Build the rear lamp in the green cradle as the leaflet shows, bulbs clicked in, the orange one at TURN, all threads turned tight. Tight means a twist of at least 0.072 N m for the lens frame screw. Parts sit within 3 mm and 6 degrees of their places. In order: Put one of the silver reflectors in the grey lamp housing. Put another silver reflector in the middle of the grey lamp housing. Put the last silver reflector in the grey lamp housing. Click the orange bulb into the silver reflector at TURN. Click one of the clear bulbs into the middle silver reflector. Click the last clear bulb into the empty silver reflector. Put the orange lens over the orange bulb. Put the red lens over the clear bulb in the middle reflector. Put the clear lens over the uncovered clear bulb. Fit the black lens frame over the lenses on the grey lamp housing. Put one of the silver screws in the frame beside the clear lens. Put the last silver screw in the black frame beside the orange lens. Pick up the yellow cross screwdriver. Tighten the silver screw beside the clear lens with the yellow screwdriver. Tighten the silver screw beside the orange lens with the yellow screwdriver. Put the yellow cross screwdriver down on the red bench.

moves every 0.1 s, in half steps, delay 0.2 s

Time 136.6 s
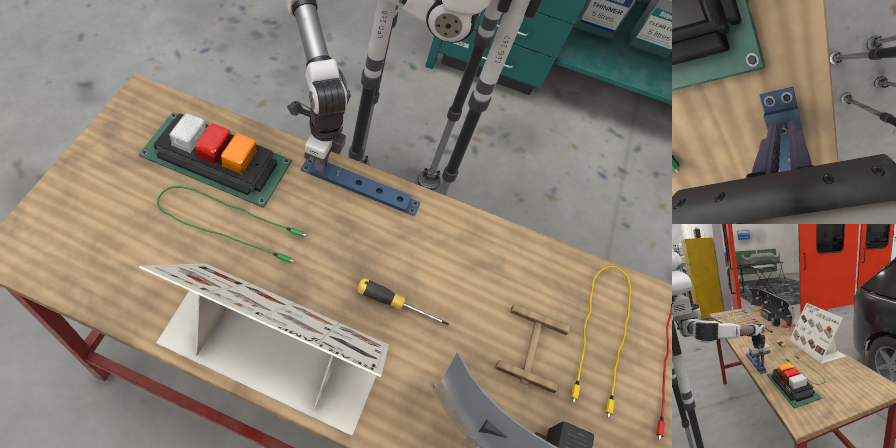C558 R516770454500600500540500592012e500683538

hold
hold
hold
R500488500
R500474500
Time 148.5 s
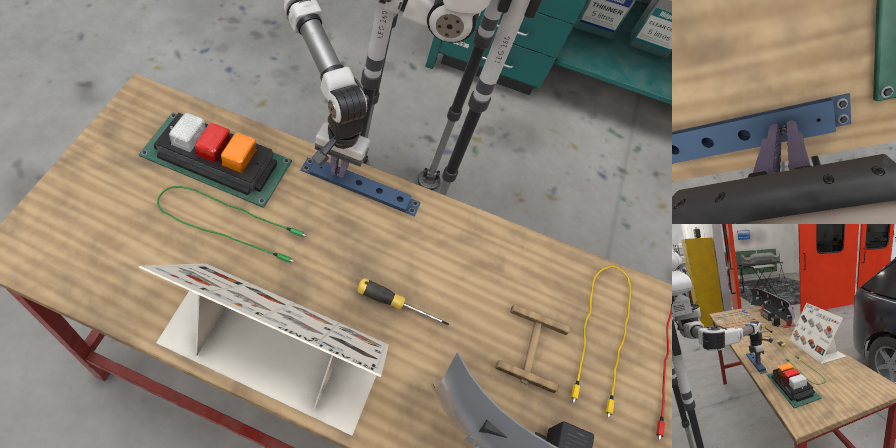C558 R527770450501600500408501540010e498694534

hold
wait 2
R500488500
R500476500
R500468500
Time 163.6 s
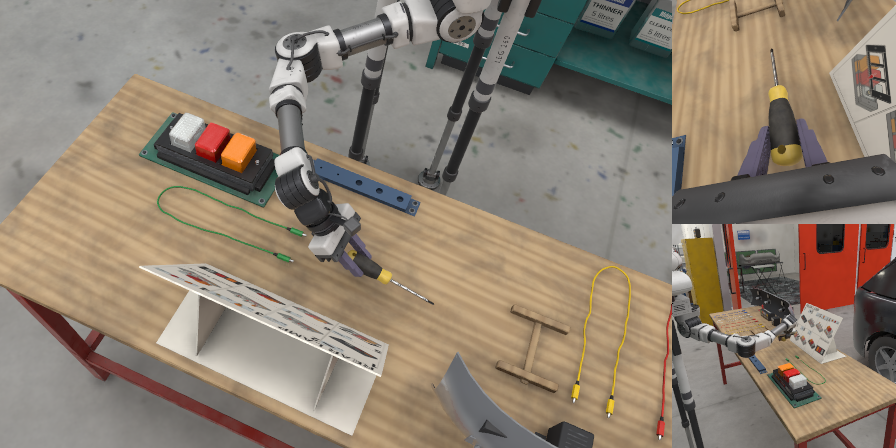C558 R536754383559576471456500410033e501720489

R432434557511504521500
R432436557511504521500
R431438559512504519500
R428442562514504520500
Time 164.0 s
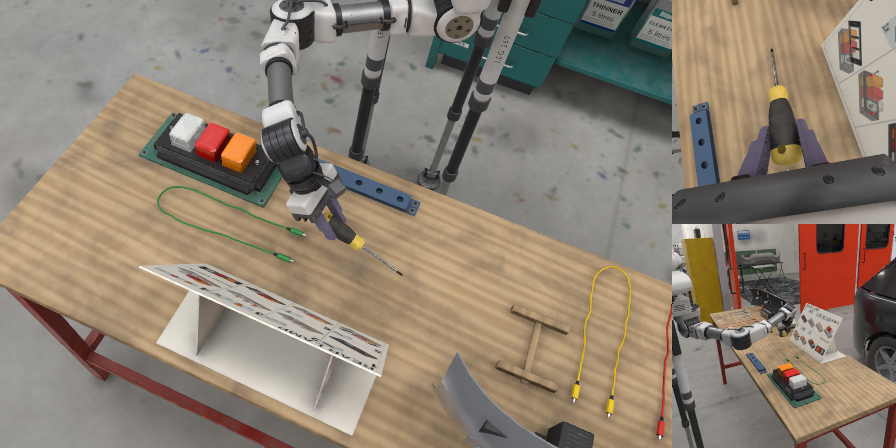C558 R522740396545586476453500412033e497705498

R425448562513504522500
R424454564511504521500
R421458567512504519500
R420464568514504520500
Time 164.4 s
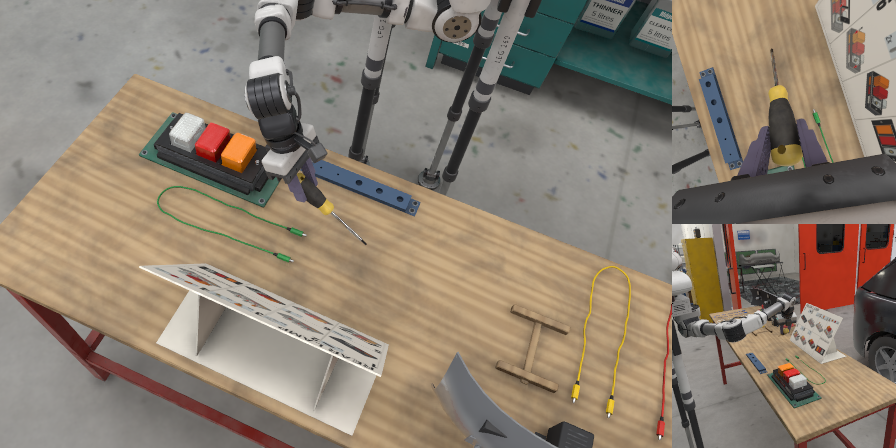C558 R506728409530594483451500413033e496692507

R419468570514504520500
R416472573514504520500
R418474574512504519500
R416474573512506519500
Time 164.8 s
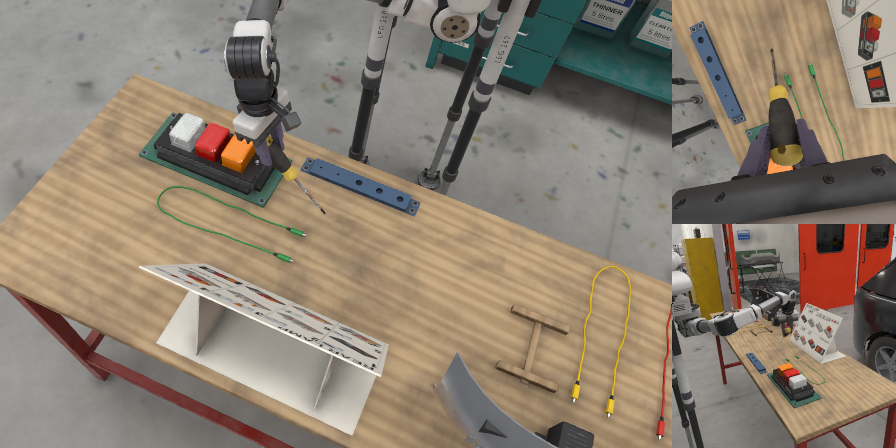C558 R488720424515599492448501415033e497683515

R416474573514506520500
R416474573515504519500
R416472573514504520500
R416472575514504520500
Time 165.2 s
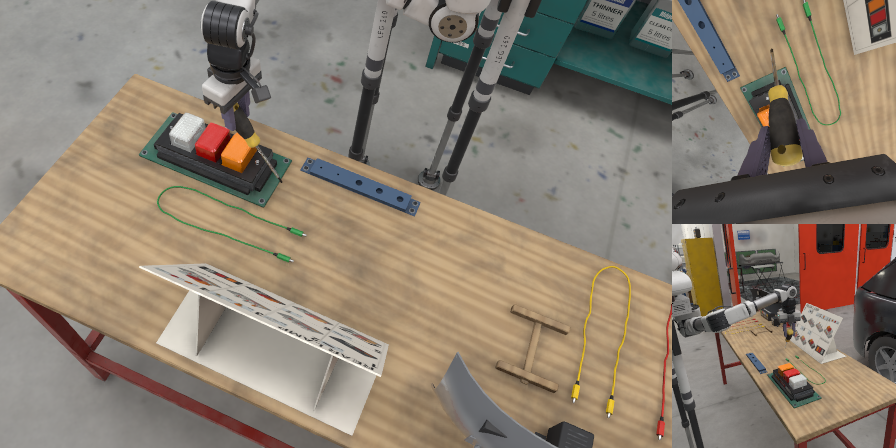C558 R470715441500600502444501417033e499676522

R416472575514504520500
R416472573514504520500
R416472573514504520500
R417474571514504520500
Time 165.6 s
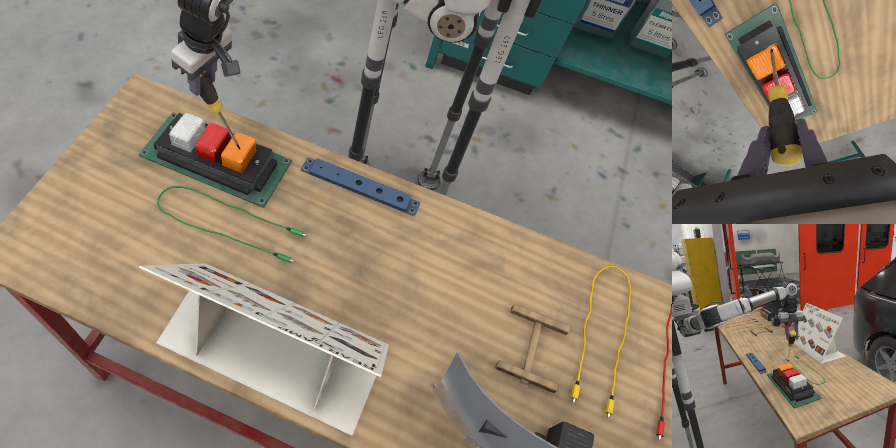C558 R452709457485598512442501419033e502670527

R422480569512504519500e503498511
R427496563514504520500e496516513
R434514559514504520500
R440532551515504519500
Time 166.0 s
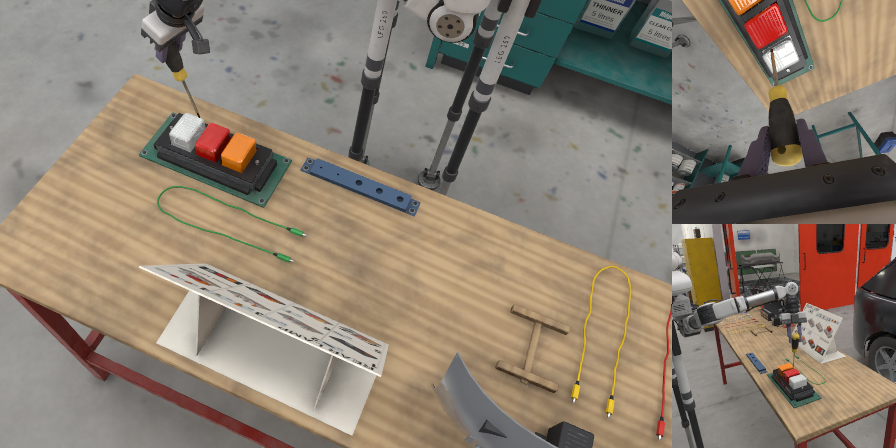C558 R434704472472593523439501421033e503668530

R449548545515504519500
R459566536514504518500
R469578529512504516500
R477578520509502514500
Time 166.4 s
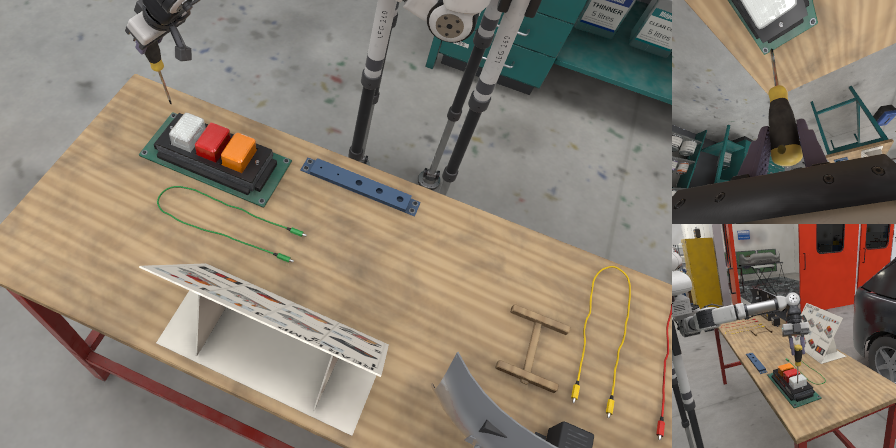C558 R421714484458584535436500423033e502673533

R486568512508502510500
R493556507
R496544502501500501500
R500530500
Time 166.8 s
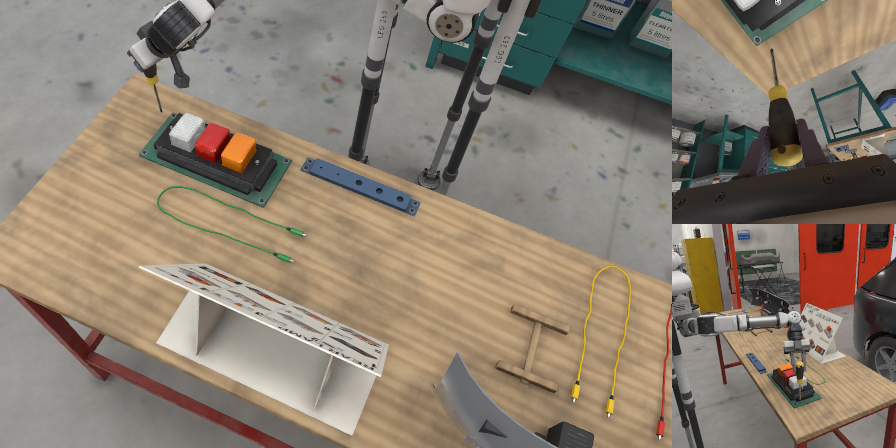C558 R417729488453578541434500424033e500679535

R501516499
R500508500496500496500
R500504500490500491500
R501502499485500484500
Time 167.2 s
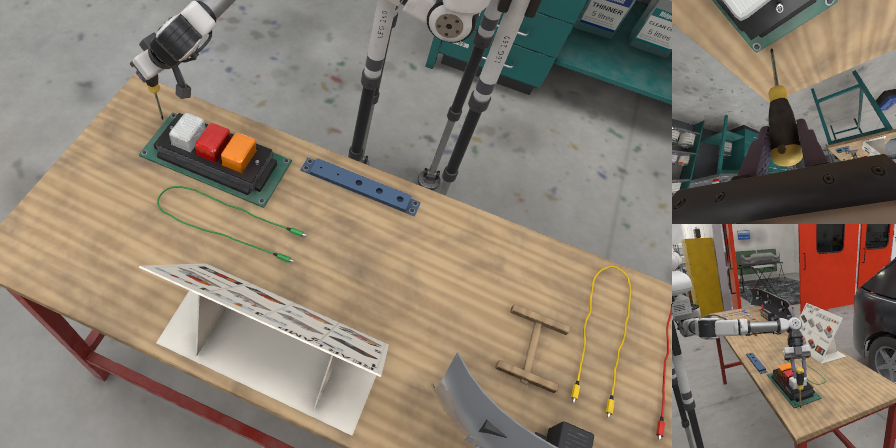C558 R417734488453578541435500424033e500681535

R501502499482500478500
R504502498479500473500
R504502498479500473500
R503504497479500476500
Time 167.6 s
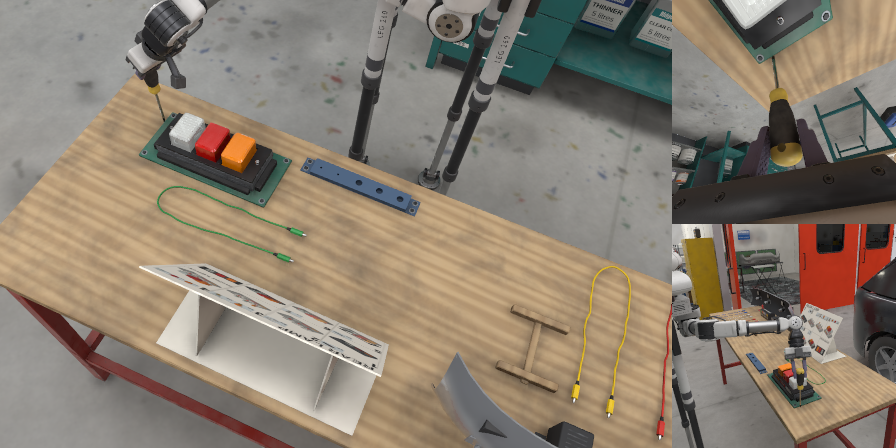C558 R417734487464588531434500424033e500683536

R503504497479500476500
R501506499479500473500
R501506499479500476506
R501508499479500476500
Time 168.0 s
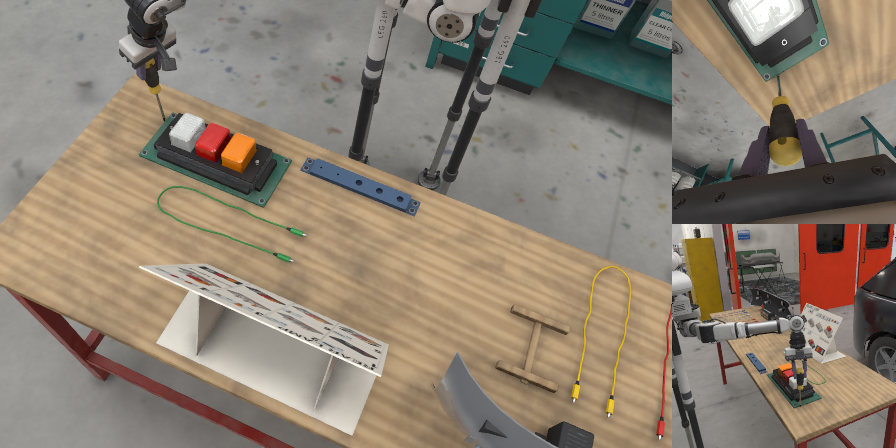C558 R417735487481597516434500424032e499686535

R501508499479500476500
R501508499483500480500
R503508497488500486500
R501508499494500492500
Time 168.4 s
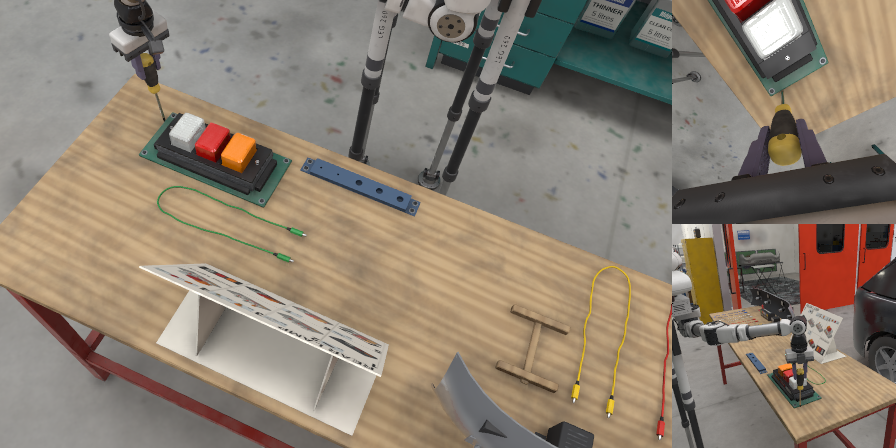C558 R417735487498600501435500424032e497689530

hold
hold
R501508499499500499500
R501506499499500499490
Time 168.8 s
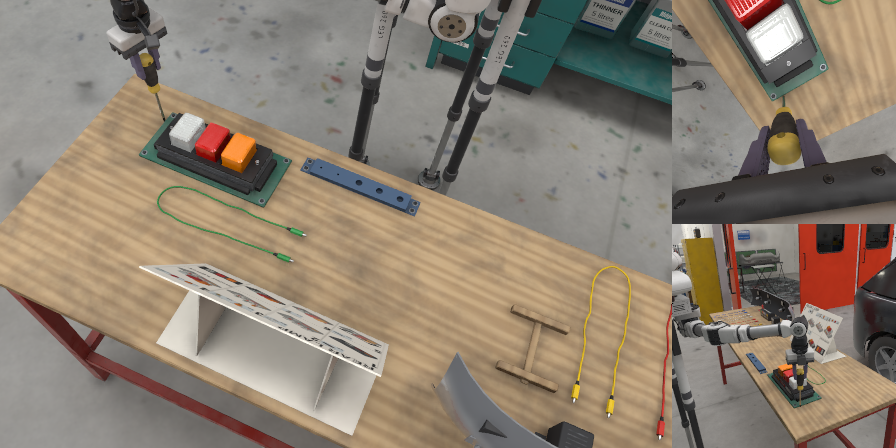C558 R418735487503600498435500424032e497690527

R500496497
R500482497
R501454499
R504430498500498500500
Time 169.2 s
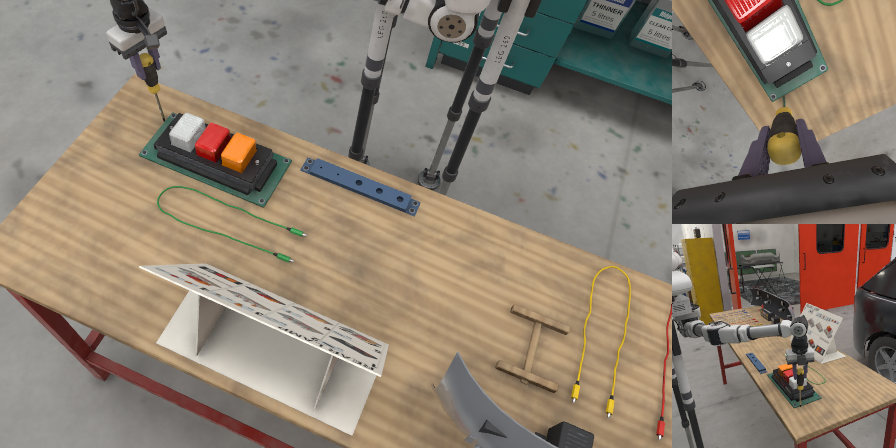C558 R418734487503600497435500424032e497690527

R508426488501492501500
R513434477503482503500
R521444465503474503500
R529452456502468504500
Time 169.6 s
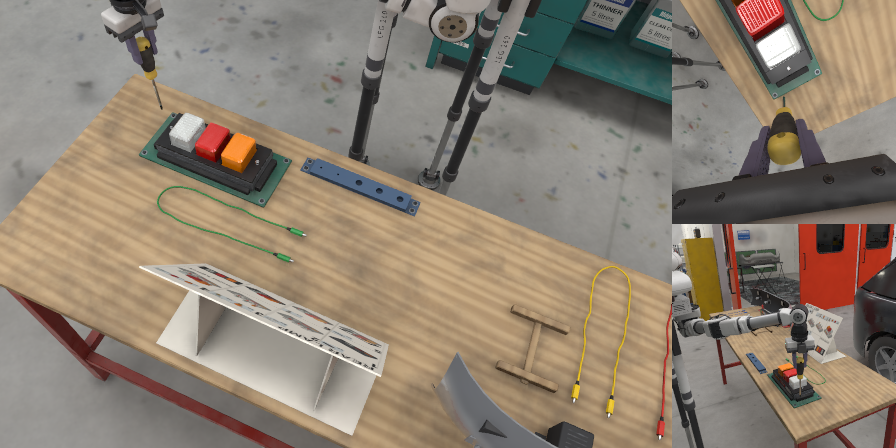C558 R419721485503600497438500421031e498683523

R533460449503464505500
R533468449502466504500
R523488459500476503500
R514506475501480501500
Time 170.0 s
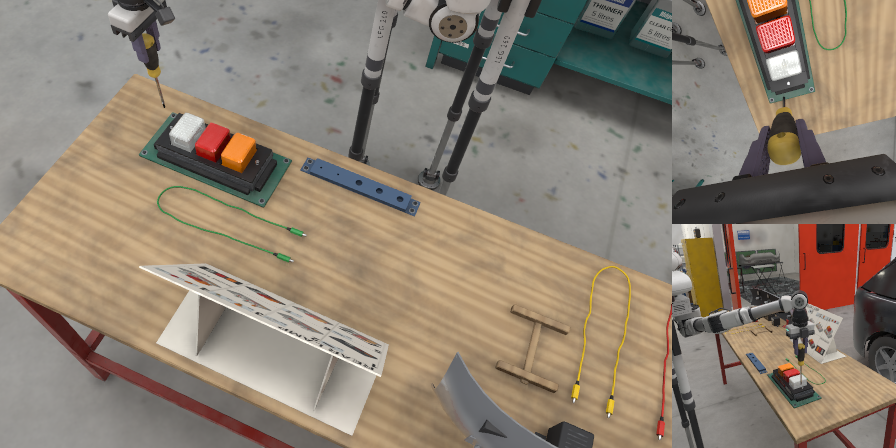C558 R425711475500600500459500409031e499678522

R507510490500456500500
R503504497500428500500
R500500500500414500500
R500500500500418500500
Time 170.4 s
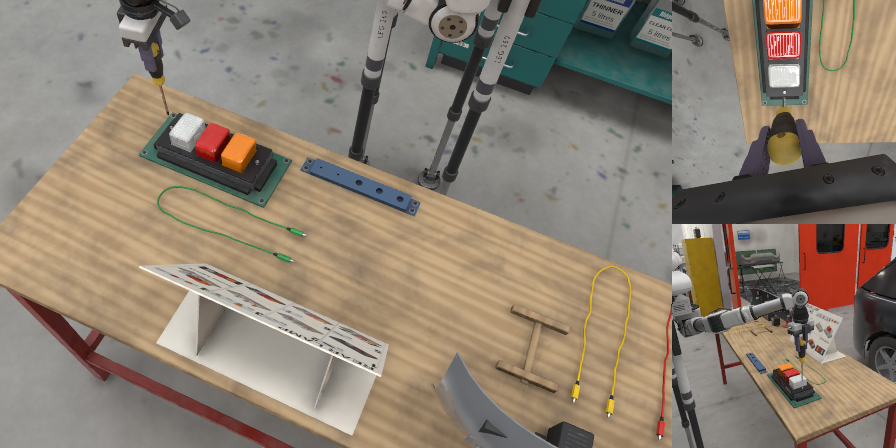C558 R428711470498600500495500400031e499677522

R500500500500450500500
R500500500500482500500
hold
hold
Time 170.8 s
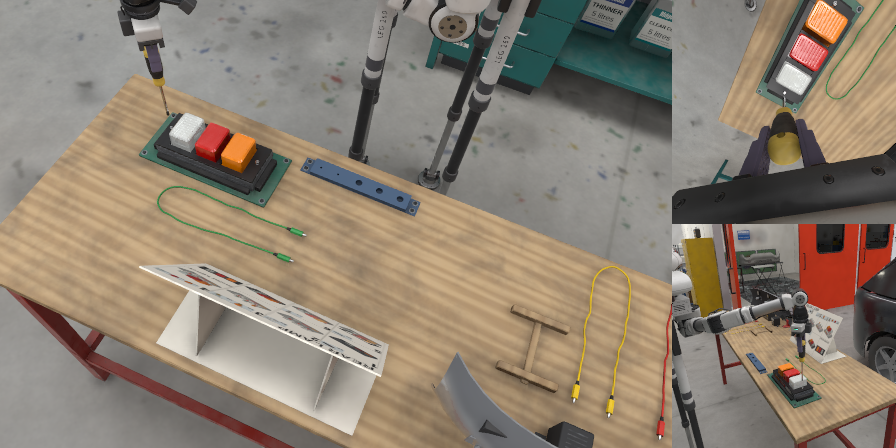C558 R428711470498600499534500406031e499678522

R500508500
R499516499
R500526497501500499500
R500532497
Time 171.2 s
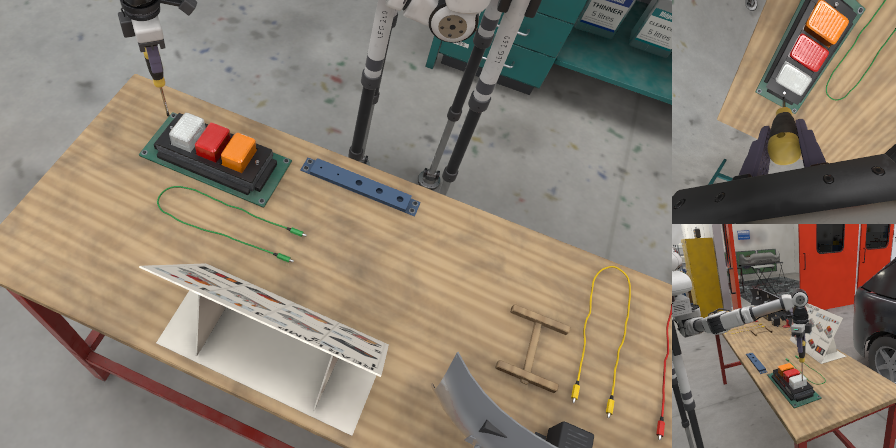C558 R428712470498600499534500406031e499678523

R500530497
R500524497
R501520499
R500516500500500497500
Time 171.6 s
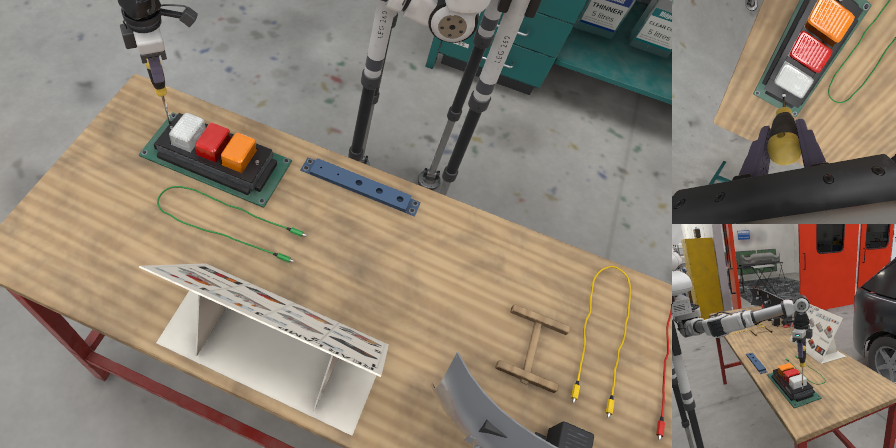C558 R428718469499600500534500406031e498681523

R500510500
R500508500500500500500
hold
hold
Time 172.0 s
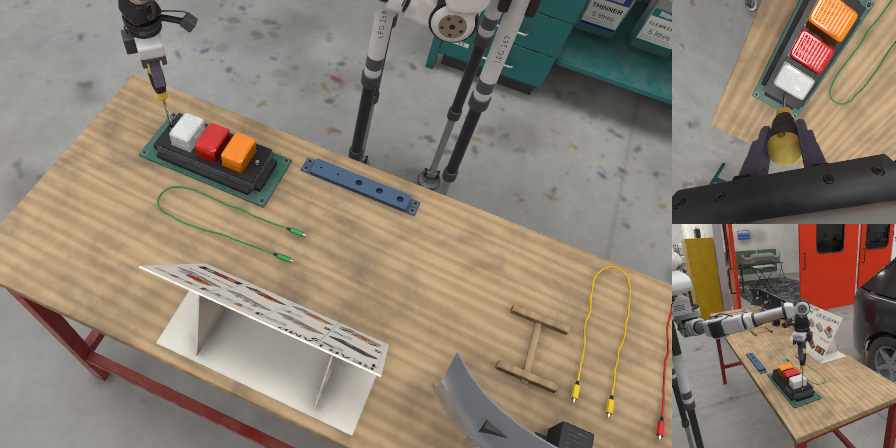C558 R428721469499600500534500406031e498683524

hold
hold
R500506500500506500500
R499504501500544500500
R499506501500584500500
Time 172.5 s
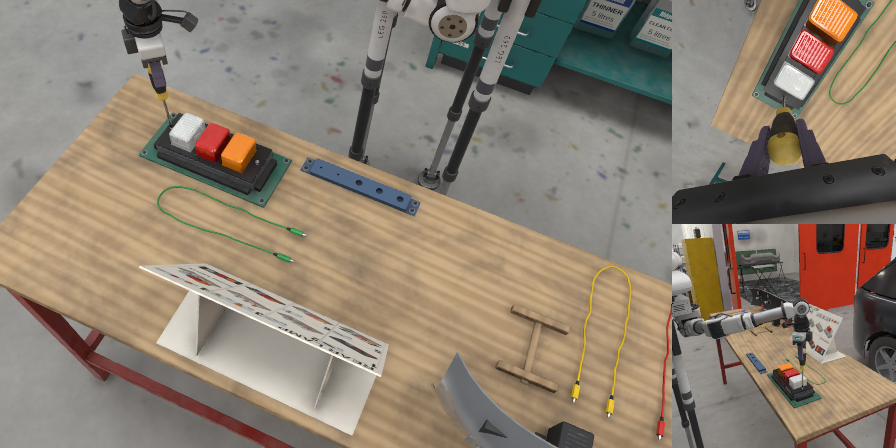C558 R428721469499600500534500406031e498683524

R499506499500602500500
R499506499501606501500
R499506499501606501500
R500506500500606500500
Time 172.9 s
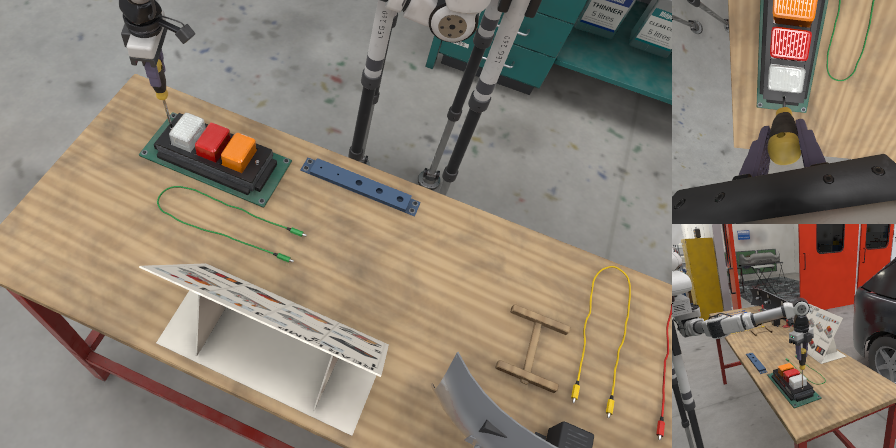C558 R428721470500600500474500403031e498682523

R500506500500606500500
R500506500500606500500
R499506499501606501500
R499506499501606501500
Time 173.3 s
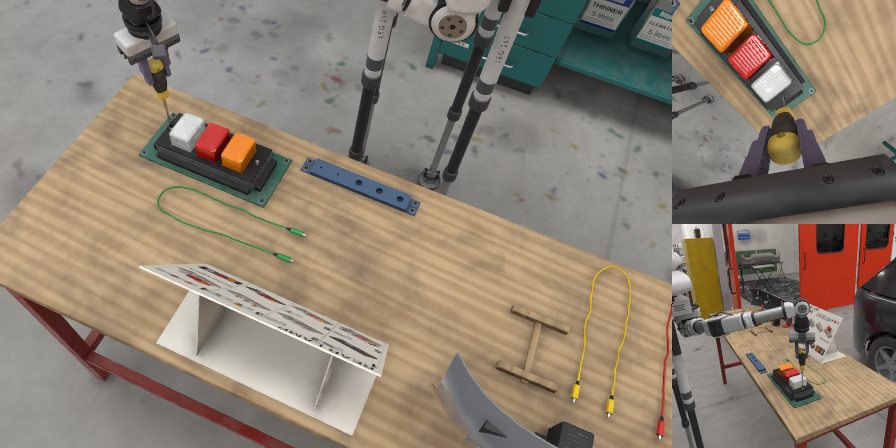C558 R428721470500600501413500450031e498681523

R500506500500608503500
R500504500500608503500
R497504500499606501500
R497504500501606501500
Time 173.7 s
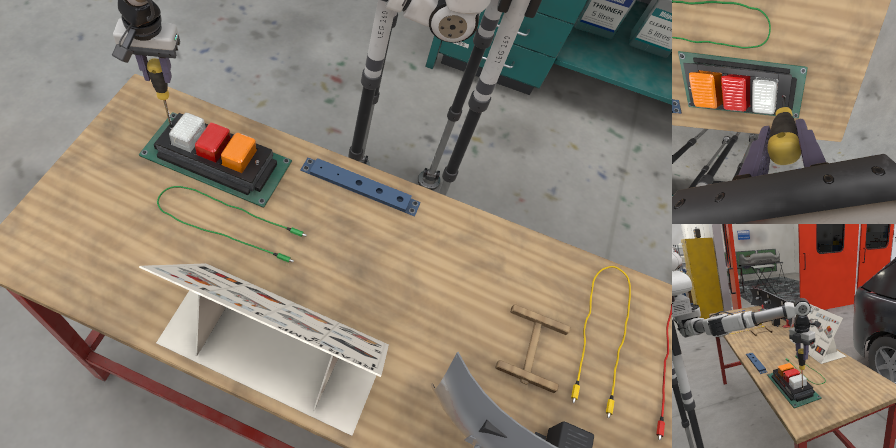C558 R428721469501600501401500517031e498681523

R499504499501606501500
R500504500500606503500
R499504501500606503500
R497504500501606501500
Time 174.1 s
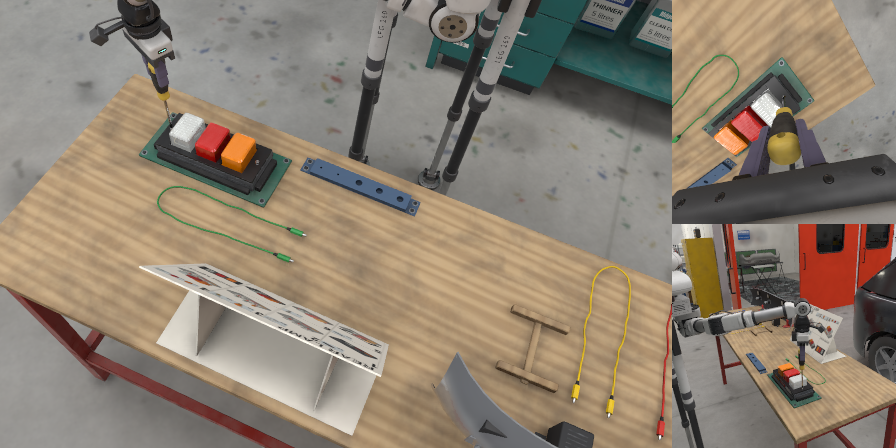C558 R428721469501600501443500582031e498680522

R497504500501606501500
R499504499501606501500
R499504501501606501500
R499504501501606501500
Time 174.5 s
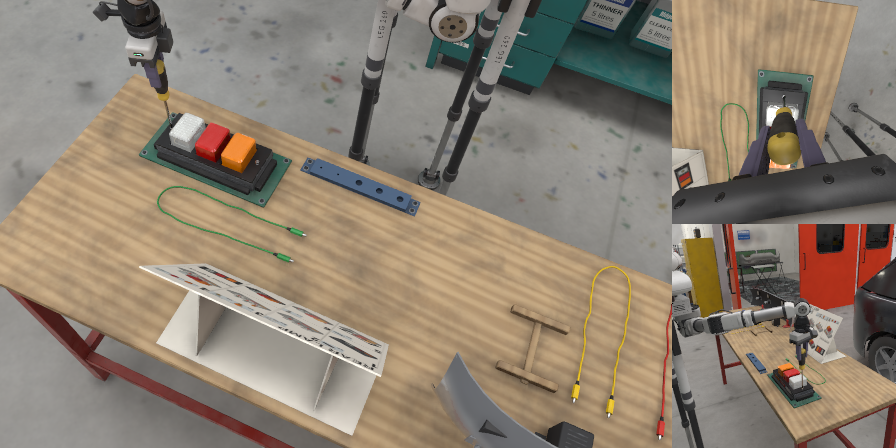C558 R428721469501600500518500598031e499679523

R499504501501606501500
R500504500501606501500
R500504500501606501500
R497504500503606500500
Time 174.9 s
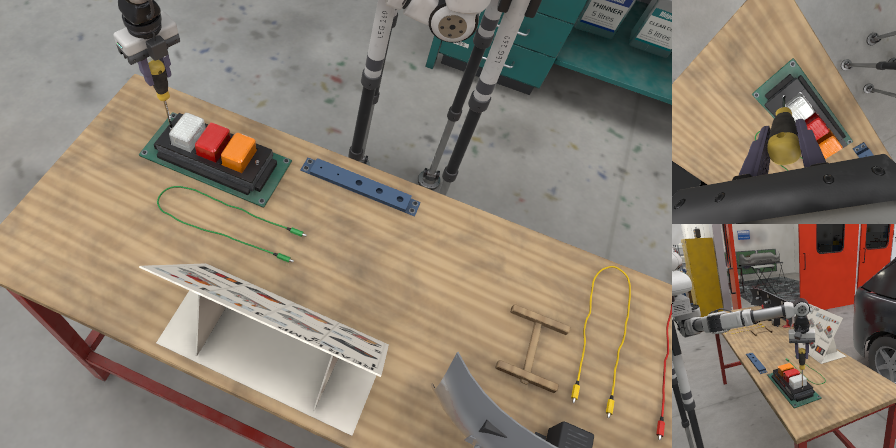C558 R428721469501600499582500557031e499678523

R497504500503606500500
R500504500503600500500
R500504500501562501500
R499504501500524500500
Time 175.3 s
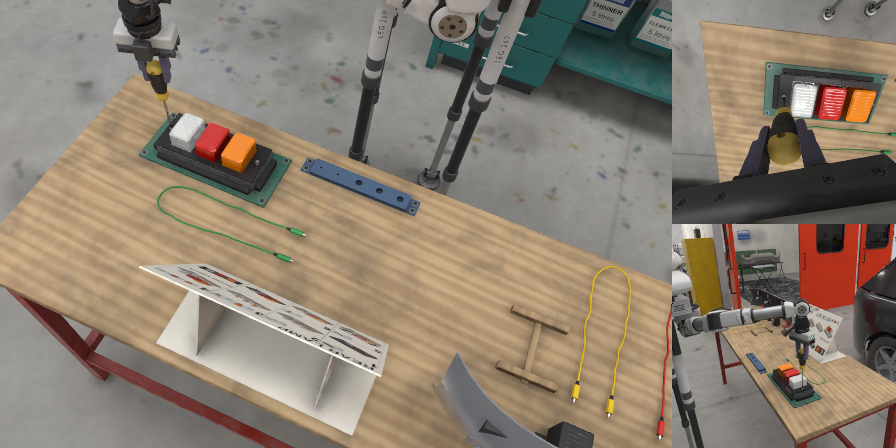C558 R428721469500600499598499482031e499676523

R499504501
hold
R500502500
R500498500
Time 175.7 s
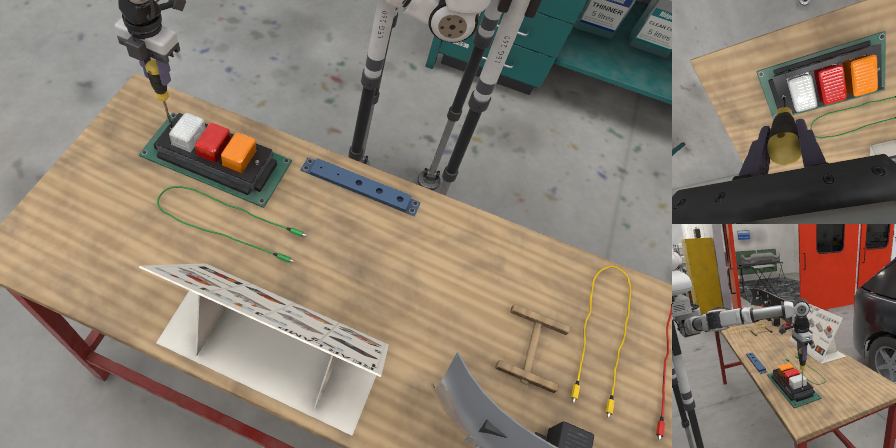C558 R428721469500600499589499455031e500675523

R500494500501492501500
R500494500500454500500
R500496500500416500500
R501500499500398500500
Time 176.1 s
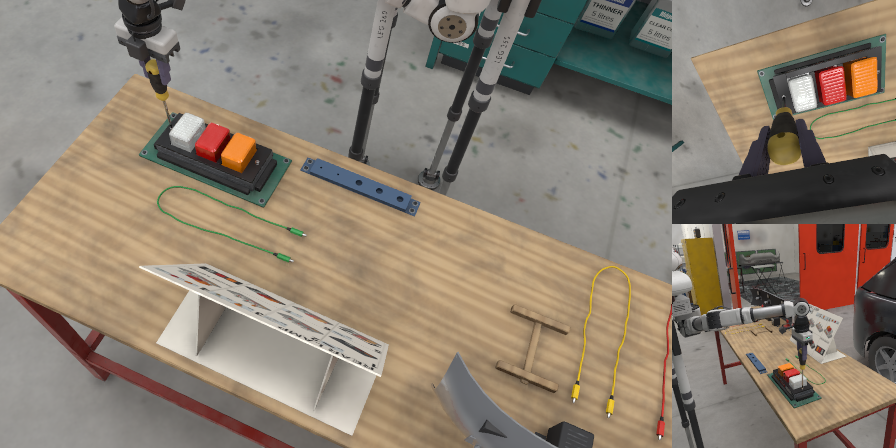C558 R428721469500600499595500468031e500675523

R501500499500394500500
R500500500500394500500
R500500500500394500500
R500498500500394500500
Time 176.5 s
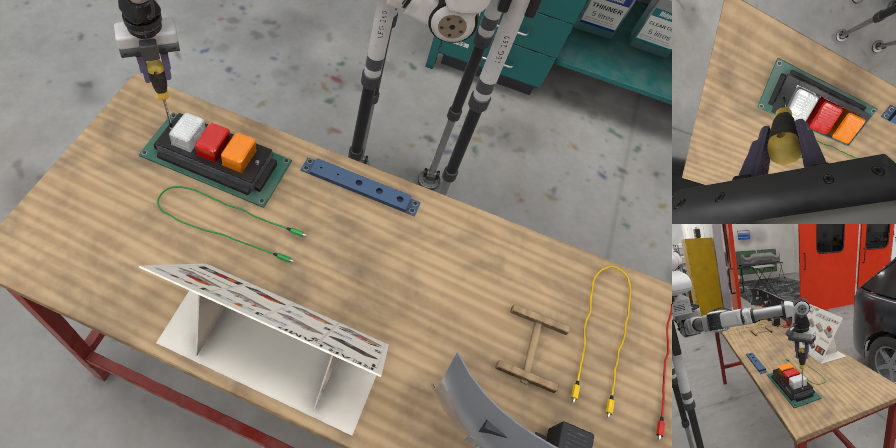C558 R428721469500600499594500535031e499676523

R500498500500394497500
R500500500500394497500
R500502500500392500500
R500500500499392501500
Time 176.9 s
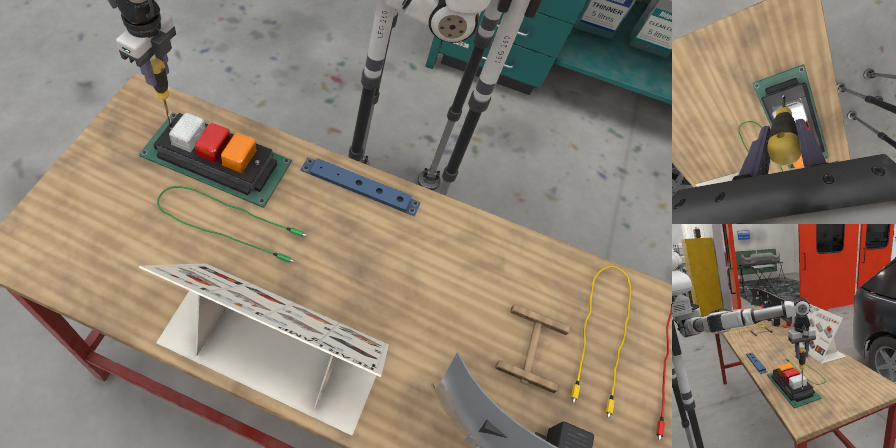C558 R428721469501600500541499591031e499678523

R500498500499394499500
R499498501499394499500
R500500500500394500500
R500500500500394500500
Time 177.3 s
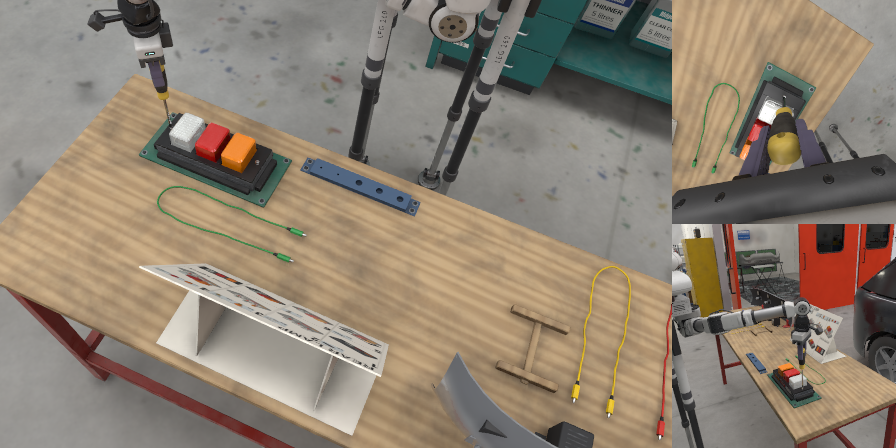C558 R428721469501600500462500593031e499679523

R500500500499394499500
R500500500499394499500
R500500500500392500500
R500500500500392500500
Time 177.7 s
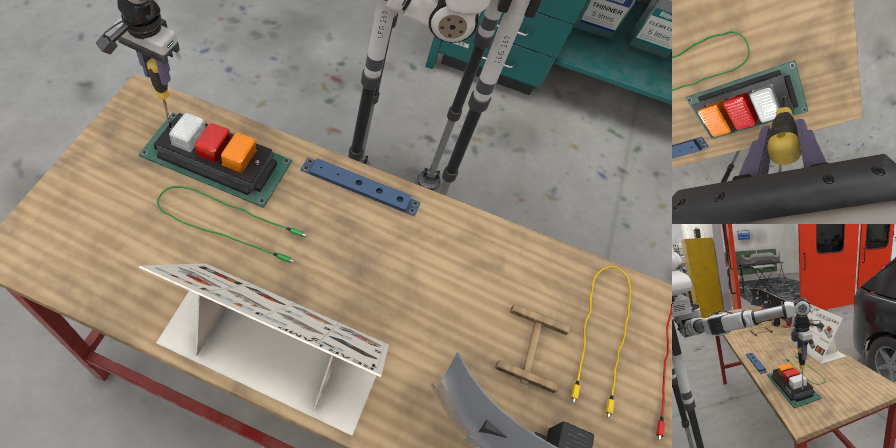C558 R428721469500600500407500538031e498680523

R500500500500394500500
R500500500501394499500
R499498501500394497500
R500498500499394499500
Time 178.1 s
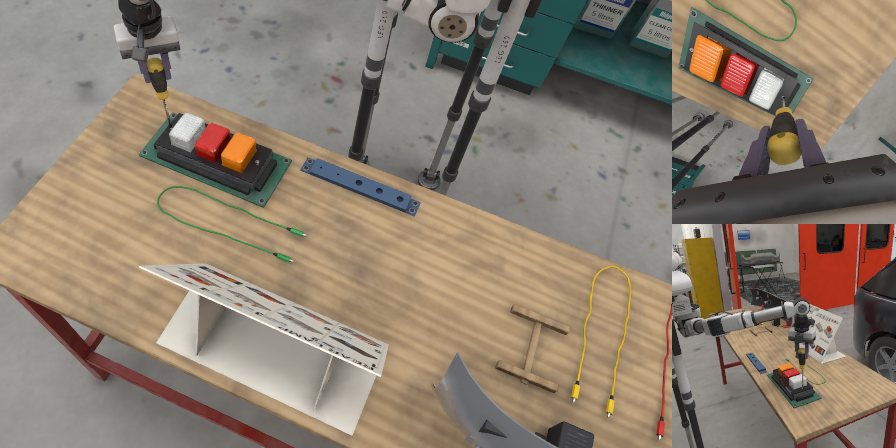C558 R428721469500600501408500460031e498681523

R500500500500400500500
R500506500500438500500
R500510500500486500500
R500508500500540500500
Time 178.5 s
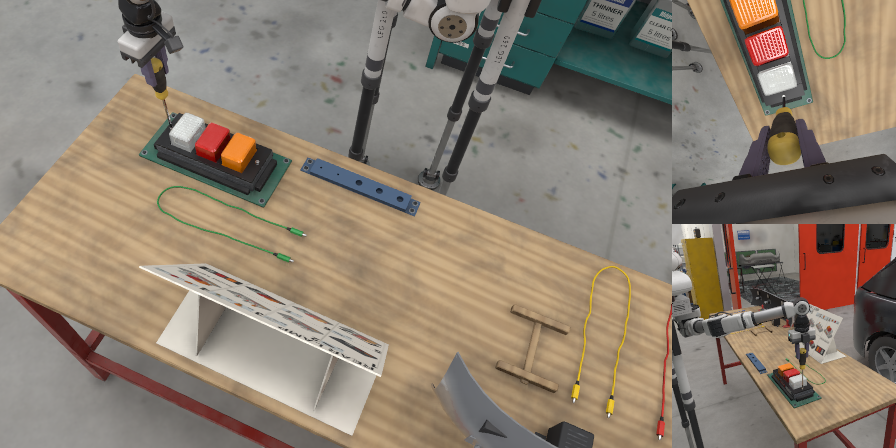C558 R428721469499600501459500409031e498681523

R500504500500584500500
R499504499500604500500
R499504499500608500500
R501504499500608503500
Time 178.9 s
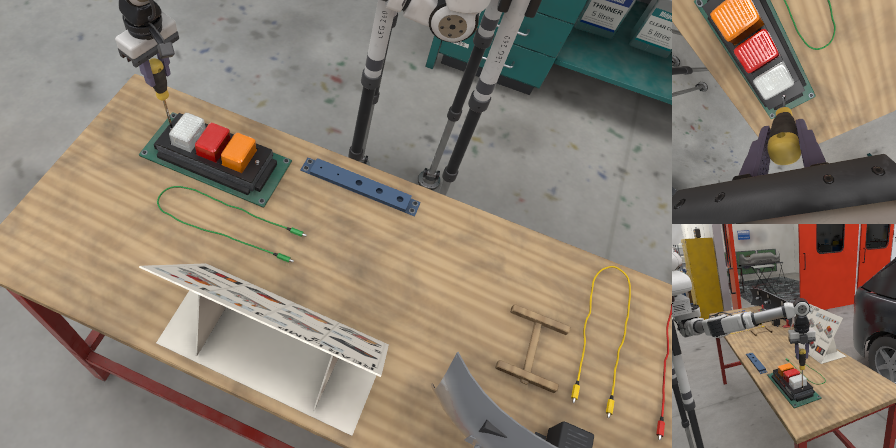C558 R428721470500600501422501437031e498681523

R501504499500608503500
R499504499499610501500
R499504499500610500500
R499504499501608501500
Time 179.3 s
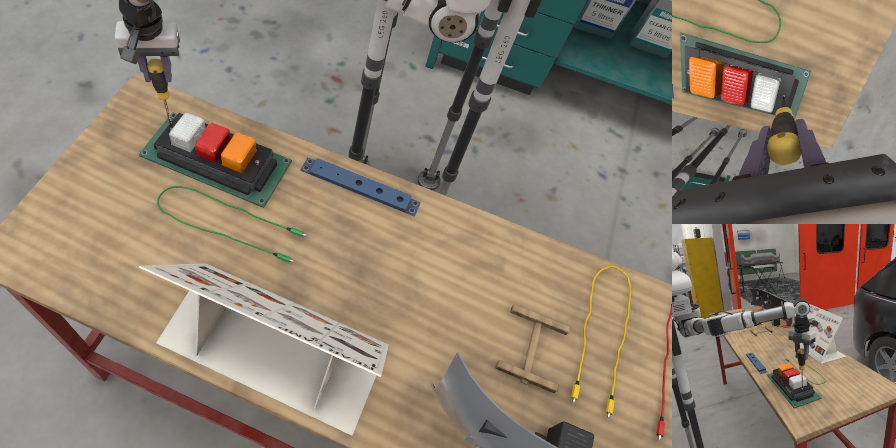C558 R428721470500600501400500502031e498681523

R500504500500608503500
R500504500500610503500
R499504499500610503500
R499504499501608501500
